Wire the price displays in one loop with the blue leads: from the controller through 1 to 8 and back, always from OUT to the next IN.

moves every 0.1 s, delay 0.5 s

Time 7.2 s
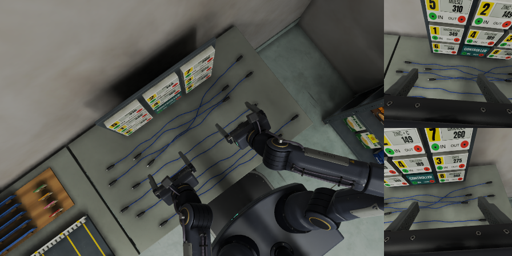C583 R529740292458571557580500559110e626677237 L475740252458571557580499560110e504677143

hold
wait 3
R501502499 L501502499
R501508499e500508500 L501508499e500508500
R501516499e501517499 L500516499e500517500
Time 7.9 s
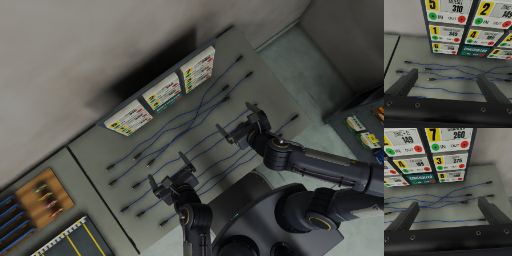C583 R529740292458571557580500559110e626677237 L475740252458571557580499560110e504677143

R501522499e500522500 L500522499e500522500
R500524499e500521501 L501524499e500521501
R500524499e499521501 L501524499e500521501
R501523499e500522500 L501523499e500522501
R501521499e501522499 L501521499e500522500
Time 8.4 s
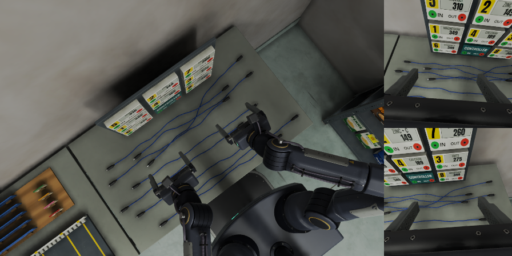C583 R529743292458571557580500559110e626678237 L475743252458571557580499560110e503678143

R501520499e501522499 L501520499e500522500
R501520499e501522500 L501520499e500522500
R501518499e501522499 L501518499e500522499
R500510499e502518499 L501510499e500518498
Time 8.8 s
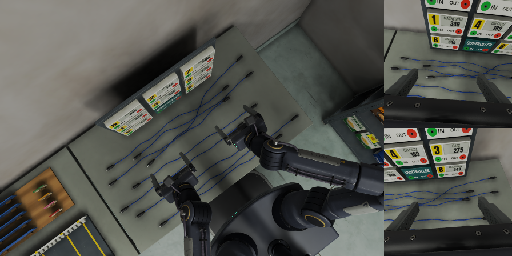C583 R529753292458571557580500559110e626687237 L475753252458571557580499560110e503687144

hold
L500499499
R501500499
hold
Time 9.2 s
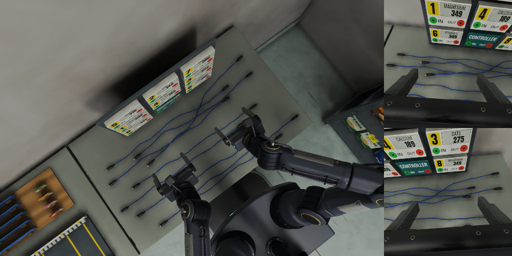C583 R530762292458571557580500560110e626697237 L475762252458571557580499560110e503696144

hold
R502501501500502500460 L497501498500498501460
R502502504500506501460 L492503497500494501460
R503505508500511501460 L485505496500489500460
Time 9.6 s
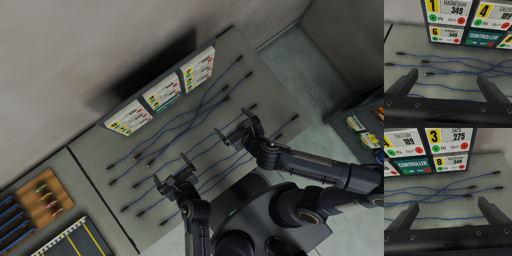C583 R529764292458571557580500560110e626701237 L475764252458571557580499560110e504701143

R504507511500514500500 L479506495500485500500
R505509514500517500500 L475508494500483500460
R506509515500518500460 L474509493500482500460
R506509515500519500460 L472509492500480500460
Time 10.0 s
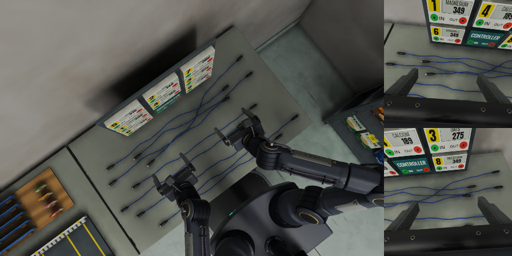C583 R530764292459571558582500558110e626701237 L474764251456570556579500561110e503701143

R505509514500519500460 L473509492500480501460
R505509515500519500466 L473509493500481501500
R506509515501519500500 L473509493500481500500
R506509514501519500500 L472509493500481500500
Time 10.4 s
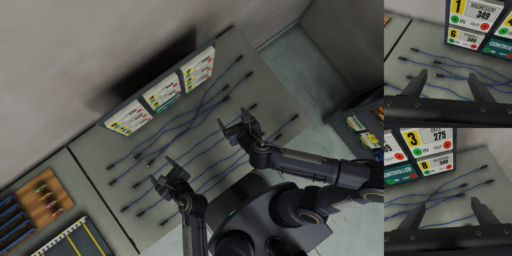C583 R531768298472571565592500539078e620701240 L465768249446571545564500577069e503700148

R506509514500519500500 L473509493500481500500
R505509515500519500500 L473509493500481501500
R506509515500519500500 L473509493500481501500
R505509514500518500500 L474508493500481500500
